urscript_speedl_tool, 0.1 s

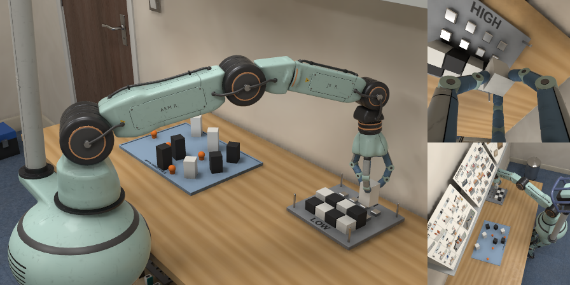R 399 771 1297, 7 99 -11, 58 -13 -81, 35, tips 0 -24 145, 23 13 146, -24 12 146. Base. Camera 897, -1 44 90, 100 3 0

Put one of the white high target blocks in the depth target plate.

speedl(in_tool([-0.007, -0.012, 0.086, 0.00, 0.00, 0.00]), a=5)
rq_move(217)
set_thumb([0.000, 0.000, 0.000])
set_index([0.000, 0.000, 0.000])
set_middle([0.000, 0.000, 0.000])
set_base([0.000, 0.000, 0.00])
